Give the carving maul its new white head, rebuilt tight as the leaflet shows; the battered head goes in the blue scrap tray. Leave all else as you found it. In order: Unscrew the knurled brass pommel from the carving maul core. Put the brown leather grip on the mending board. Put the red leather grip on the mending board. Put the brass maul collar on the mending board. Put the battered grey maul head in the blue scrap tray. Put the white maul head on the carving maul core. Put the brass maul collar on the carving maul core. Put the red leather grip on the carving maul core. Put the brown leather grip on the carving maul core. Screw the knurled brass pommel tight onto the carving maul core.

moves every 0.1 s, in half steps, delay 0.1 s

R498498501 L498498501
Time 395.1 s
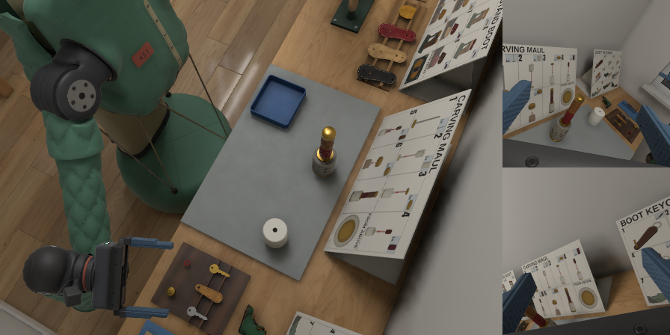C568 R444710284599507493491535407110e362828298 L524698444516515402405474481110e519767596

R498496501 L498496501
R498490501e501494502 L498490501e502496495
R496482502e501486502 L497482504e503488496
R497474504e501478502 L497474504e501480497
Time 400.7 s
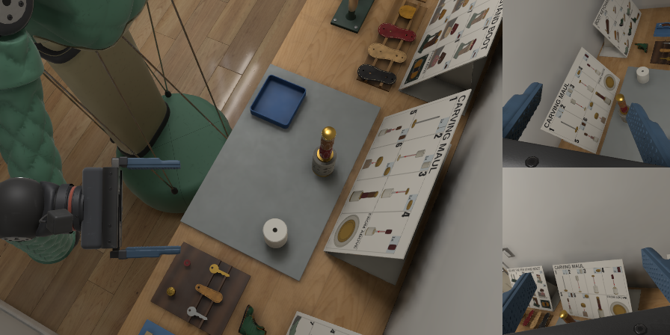C568 R460662304598519506501524403105e357764320 L524651420513556418419554524089e534685572

R536592551494488510497 L496590442542546450500
R536592551492488511496e484532553 L496590442541550453496
R536592554491488509500 L495592440541554457500
R536590554491488509500 L496592442540556460495
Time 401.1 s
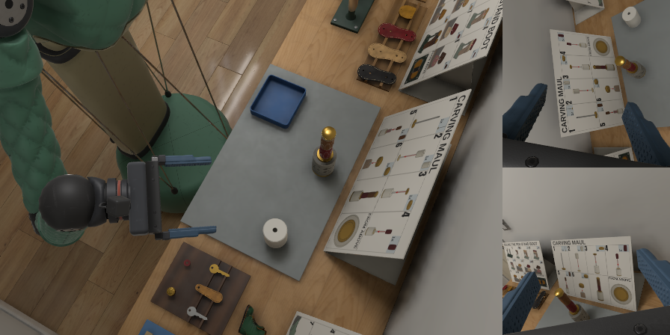C568 R468682315596526513509518402101e352772333 L523671407510575435458563566080e542685555

R536590554491488509500 L495590445540560463500
R536594554491490509497 L495590445539564465495
R535592552493490508500e490520543 L495590445539564470500
R536592554494488510500e494518538 L495590445539566474496
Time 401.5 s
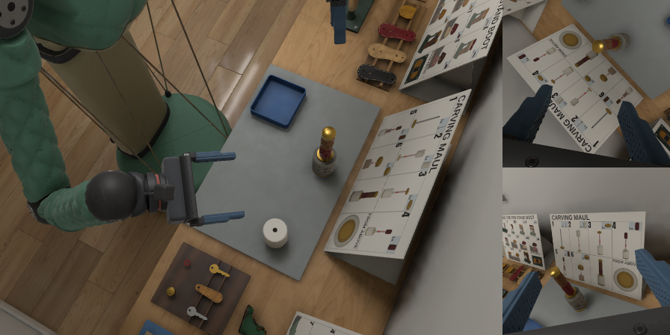C568 R476702326593533519515513402098e346777343 L523691394507589454508545589070e547685536

R538592555492488511500e494512532 L494590443539570479500
R537590553491488509497e495510529 L497586444536570482495
R536594554491488509500e495510527 L495588445534572488500
R533592553491488509500e500510522 L495586449534572492497
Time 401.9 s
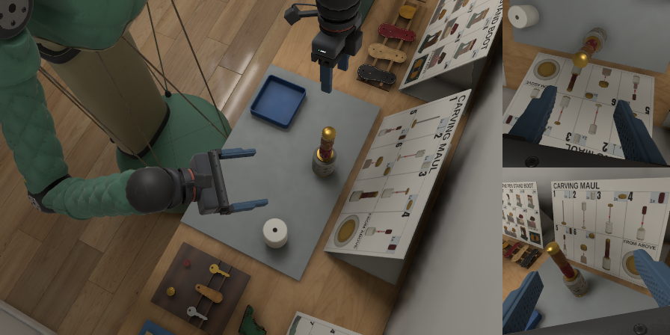C568 R485723337588540525523509403095e343780352 L522711381503598478558516580061e550684515

R536588554491488509500e505510520 L496582455529572495500
R536590554491490509497e510508520 L497578463523570497500
R536590554491490509500e513508518 L498570479514560497500
R536592556492488511500e517508516 L497564490508548498500
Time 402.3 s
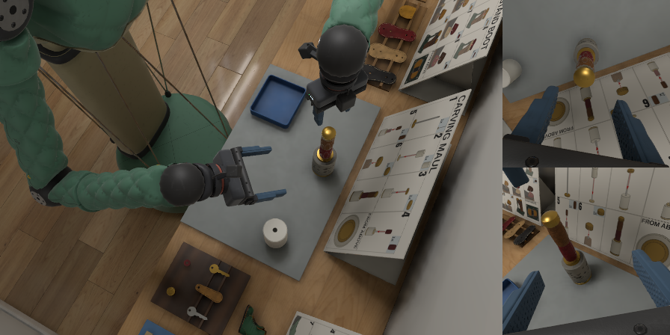C568 R493743348583547529530504405092e342782357 L522729372500600498591501542058e549684497

R536590554492488511500e522508514 L497548499503532501500
R537592553491490509500 L498534501500518500500
R543590550492490506500 L499514503
R546584544496492504497
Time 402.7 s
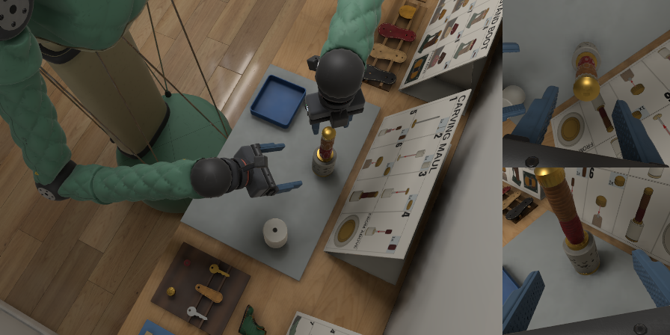C568 R501763359577555532538501407092e344784362 L521739371500600500598500522058e548688494

R545574536497496504500 L498496501
R541562529497498504497e541512524
R533540522
R522524514
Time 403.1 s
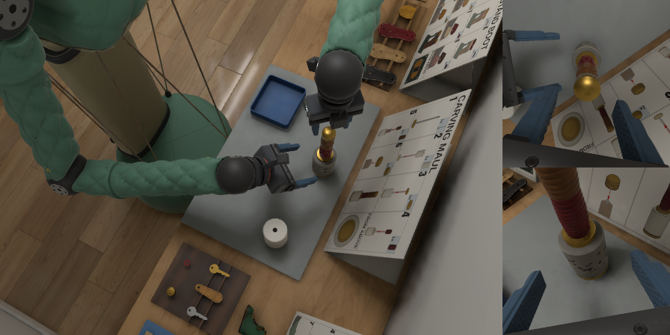C568 R510778365575557534541500409089e350786366 L521739370500600500598500522058e548688494

R511510508
hold
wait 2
L499498503
hold
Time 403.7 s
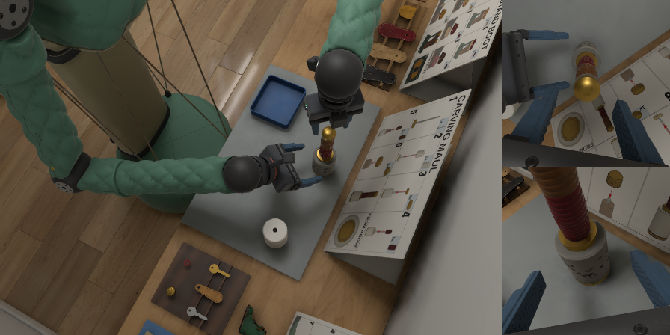C568 R513781366575557534541500409089e352786367 L521739371500600500597500522058e548688494

R497496504 L500496504
R497494504 L498494505
hold
hold
hold
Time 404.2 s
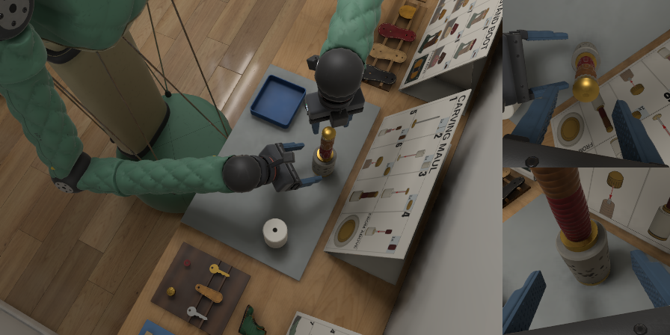C568 R513780367575557533541500409089e352786367 L521739371500600500597500522058e548688494

R510508506500500500497 L498512501500502500495
R521518512 L498528501500502500491
R528524515 L499536503500500500500
R530524516500500500492 L499534503500500500495
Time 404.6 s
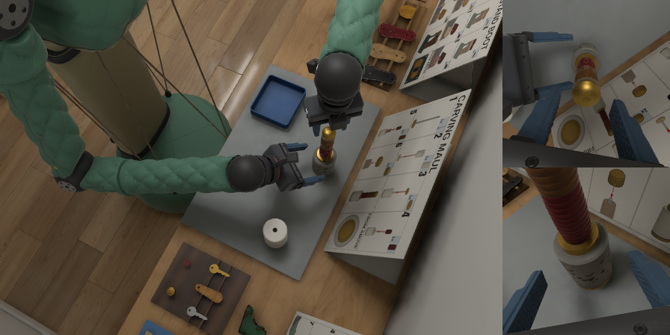C568 R516783368575557534541500409086e354787368 L521743371500600500598500521048e548689494

R529524519 L499528503
R529522517 L498520501
R521518512 L499510503
R513512509
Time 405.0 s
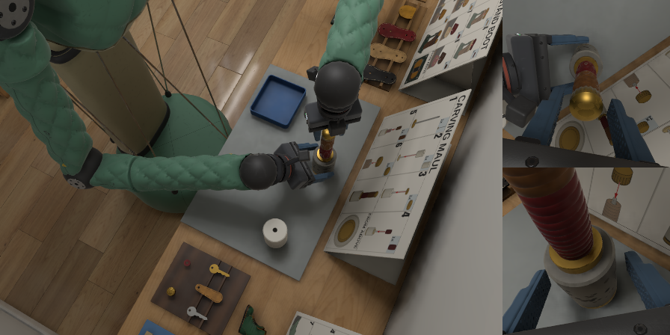C568 R522789371575557534541500409078e359788371 L522749371500600500598500521046e547692494

R505504506
R501498502500500500497
hold
R498498501 L498496501500498500460
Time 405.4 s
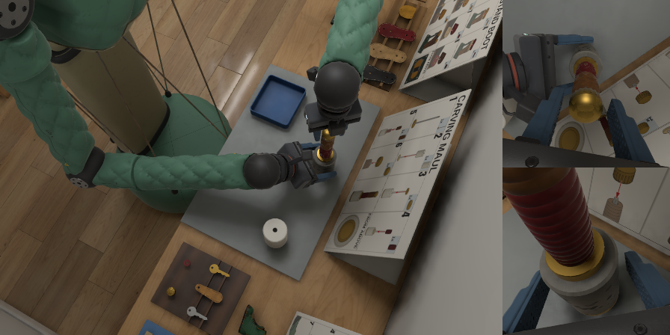C568 R523790372575557534541500409078e360788371 L522749371500600500598500521046e547692494

R498498501500500500460 L498498501500498500460
R499498503500500500460 L498498501500500500460
R499496503500500500460 L496498502500500500462
R499496503500500500490
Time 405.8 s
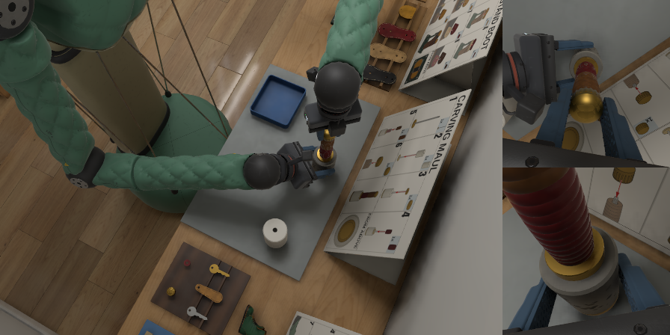C568 R523790372575557534541500409059e361788371 L522749371500600500598500522031e547692494

R499496503500500500490
R499498503500500500490
hold
R498500501
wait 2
L499496503498456501500
L499496503498410501500
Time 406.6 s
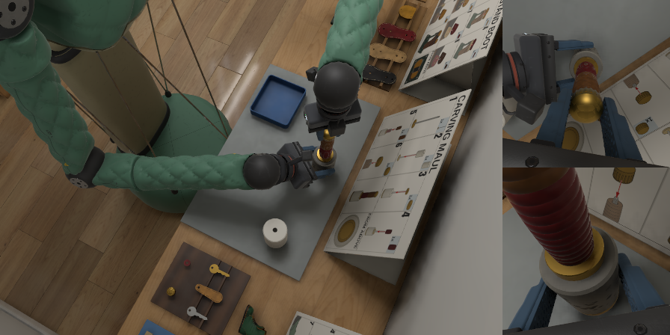C568 R523790372575557534541500409059e360788371 L521749371500600500597500525031e547692494

L498496501500386500500
L498496501500388500500
L499496503498388501500
L499496503498388501500e484544499
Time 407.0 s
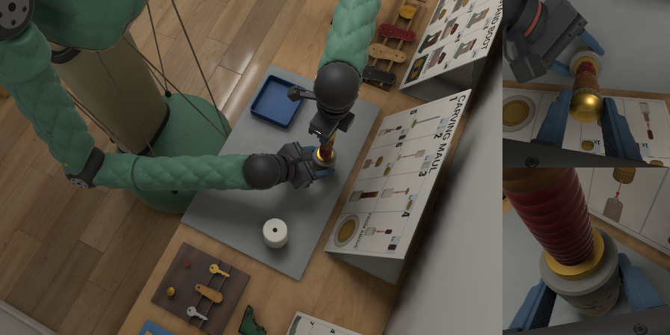C568 R523790372575557534541500409059e360788371 L521749371500600500548500587031e545698494

L498496501500388500500
L498496501500388500500
R498500501 L499496503500386500500
L499496503498390501500e480546496
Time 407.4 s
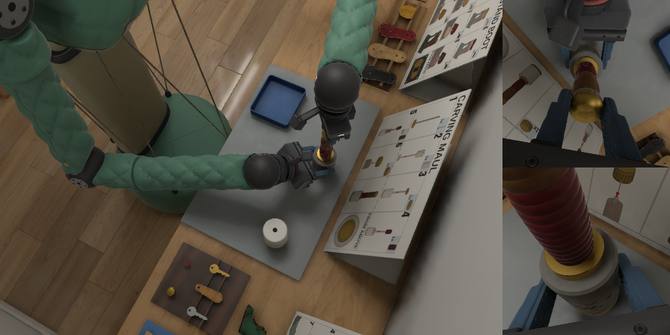C568 R523790372575557534541500409059e360788371 L522749371500600500469500595031e542706494

L498496501500386500500
L498496501500388500500
L499496503499388498500
L497496504499388498500e473548491
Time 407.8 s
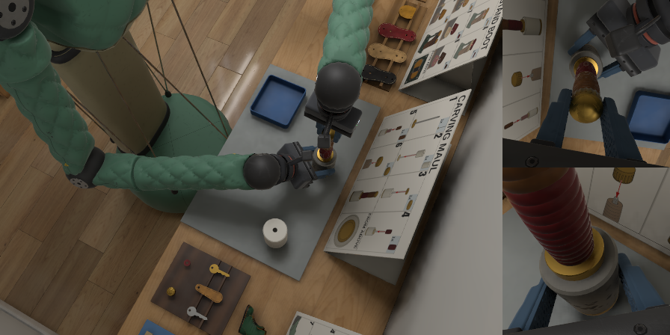C568 R523790372575557534541500409059e361788371 L522749371500600500409500541031e538715494

L499496503500390500500
L498496501500388500500
L498496501500388500500e466552486
L497496504500388500500
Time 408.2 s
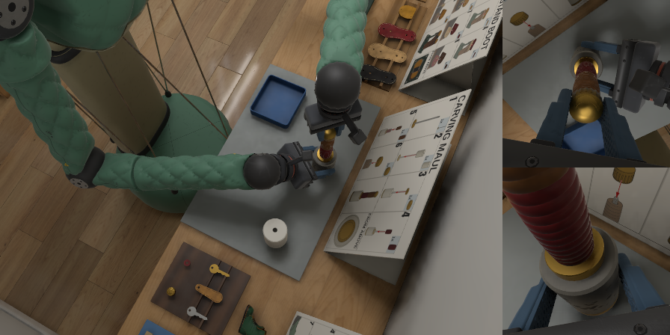C568 R523790372575557534541500409059e361788371 L522749371500600500408500461031e533725492

L497496504500388500500
L496496502498386501500e456556479
L498496501498386501500
L496496502498388501500e464540482
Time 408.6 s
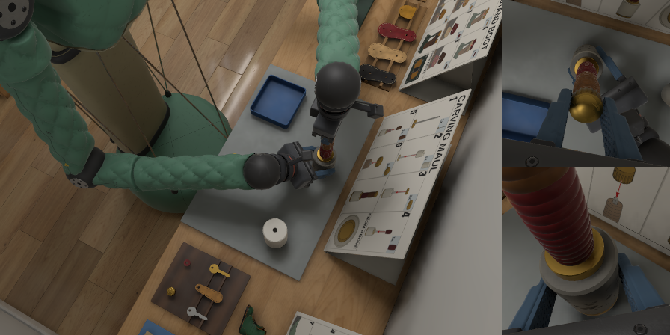C568 R523790372575557534541500409059e361788371 L522749371500600500467500406031e524736489

L497496504500390500500e484516490
L496496502500388500500e496504496
L499498503498386501500e501498497
L499498503498396501500e501498497
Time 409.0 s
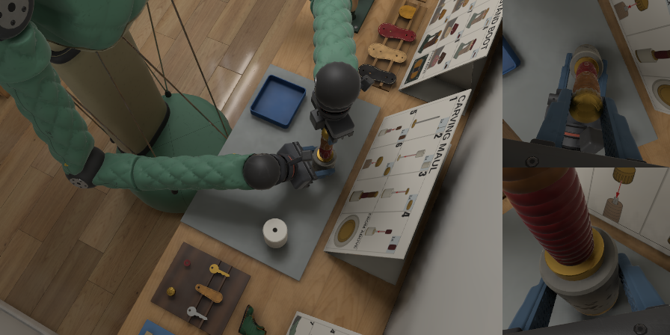C568 R523790372575557534541500409059e360788371 L521749371500600500547500411031e520742487

L499498503500434500500
L498496501500476500500
hold
hold
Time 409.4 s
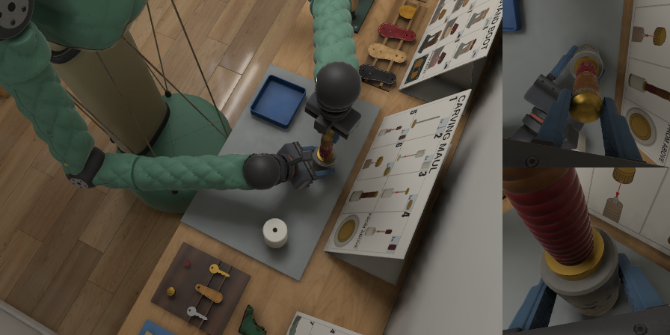C568 R523790372575557534541500409059e361788371 L522749371500600500578500437031e519742487

hold
hold
Le506492499
L496496502
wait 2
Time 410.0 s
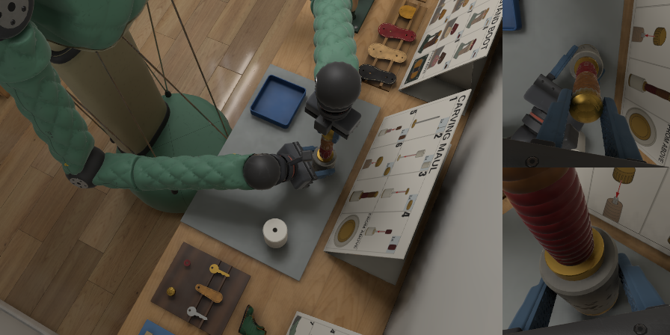C568 R523790372575557534541500409059e361788371 L521749371500600500578500437031e520742487

hold
L498496501500500500510
L498496501500500500509
hold
hold
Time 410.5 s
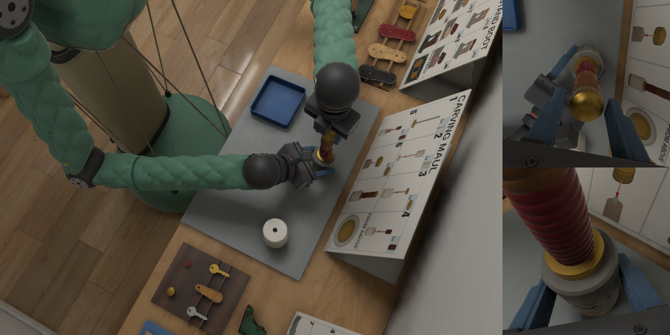C568 R523790372575557534541500409059e361788371 L521749371500600500578500437041e520741487

hold
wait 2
L499496503500546500500
L497496504500592500500
L500496504500612500500
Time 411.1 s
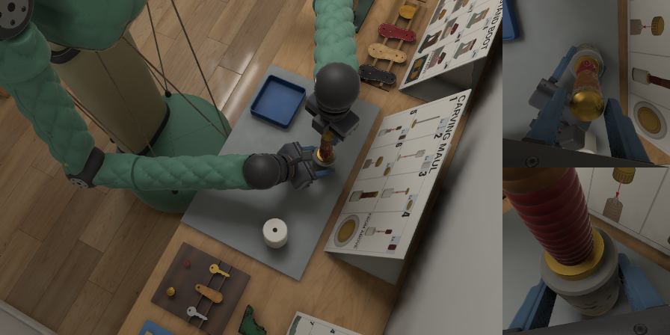C568 R523790372575557534541500409059e361788371 L521749371500600500562500422040e521740488

L499498503500614500500
L499496503498612501500e535450512
L499496503498612501500
L498496501500612500500
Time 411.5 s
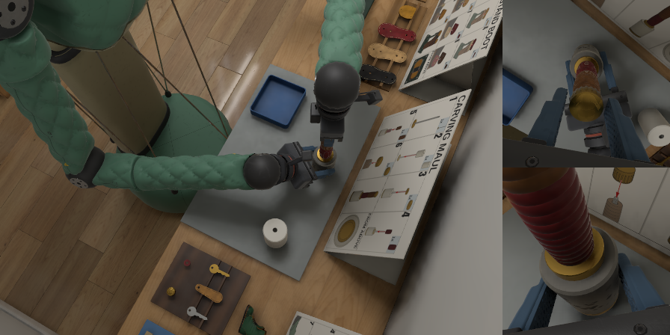C568 R523790372575557534541500409059e361788371 L521749371500600500484500401040e531728491

L498496501500614500500
L499496503500614500500
L499496503500610500500e521462503
L499496503500614500500
